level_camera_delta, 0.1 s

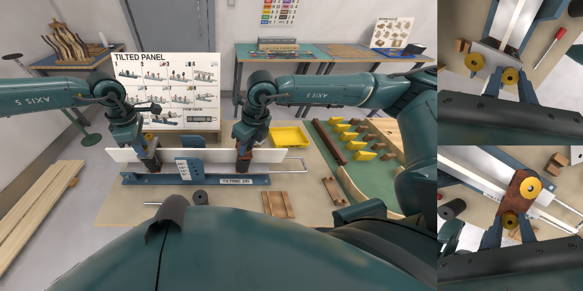R 91 367 307, -1 100 1, 75 0 66, 28. L -249 369 308, 0 100 0, 21 0 -98, 28. Base. Head -15 49. Camera 549, 0 75 66, 100 0 0

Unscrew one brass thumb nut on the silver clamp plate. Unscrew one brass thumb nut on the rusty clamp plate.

R501500500500478499515 L500500501501477500515 B500500500
